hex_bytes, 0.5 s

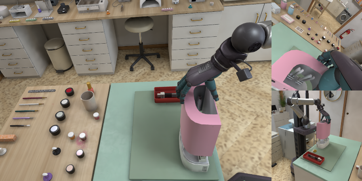R 151 518 470, 3 100 -1, -100 3 7, 92, tips 15 -13 123, 21 94 125, 4 94 125, -13 94 121, -28 87 109. Camera 1644, -7 70 71, 100 10 0

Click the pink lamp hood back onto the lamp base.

800814AAF800800800330800800800800800800800800800800800800800800800
